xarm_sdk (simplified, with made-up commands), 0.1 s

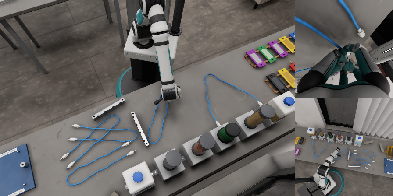R 365 240 44, -49 7 -87, -86 14 49, 20, tips 0 23 108, 8 -1 143, -16 -17 83, 4 -6 127, -10 -2 144. Base. Camera 930 208 1097, -42 -9 -90, -21 98 0
arm.set_servo_cartesian([364.5, 240.0, 44.3, 150.3, -0.4, -99.0])
arm.set_gripper_position(106)
arm.move_thumb(0.0, 23.4, 108.3)
arm.move_index(8.0, -0.7, 143.4)
arm.move_middle(-15.6, -16.9, 82.9)
arm.move_ring(3.8, -6.0, 127.1)
arm.move_little(-10.4, -1.8, 143.6)
base.move(0.0, 0.0, 0.0)

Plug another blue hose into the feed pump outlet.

arm.set_servo_cartesian([372.6, 242.1, 60.5, 149.9, -0.2, -108.5])
arm.set_gripper_position(160)
arm.move_thumb(0.0, 27.9, 99.8)
arm.move_index(-8.2, 0.4, 132.7)
arm.move_middle(-12.8, -16.7, 93.2)
arm.move_ring(11.7, -16.1, 110.2)
arm.move_little(0.8, -1.7, 137.3)
base.move(0.1, 0.0, 0.0)
